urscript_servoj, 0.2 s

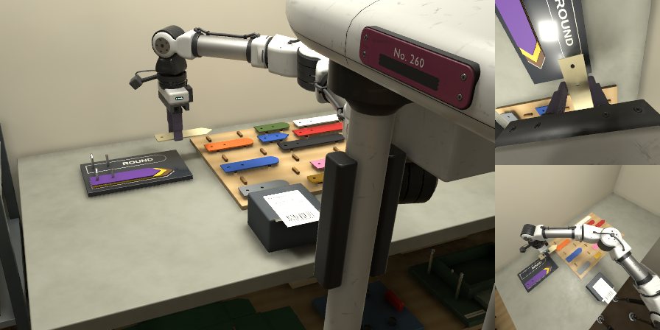R joints 17 99 -95 63 100 -90 -43, 866 164 77, 0 -1 -100, 100 -2 0, 39. Torso joints 615. Base. Camera -343 493 620, 82 -35 -45, -39 -92 1
servoj([0.2914, 1.7230, -1.6568, 1.0983, 1.7443, -1.5718, -0.7548])
rq_move(165)
set_torso([0.615])
set_base([0.000, 0.000, 0.0000])

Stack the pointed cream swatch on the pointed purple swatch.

servoj([0.2259, 1.7184, -1.6412, 1.1409, 1.7354, -1.5747, -0.6408])
rq_move(188)
set_base([0.000, 0.000, -0.0001])
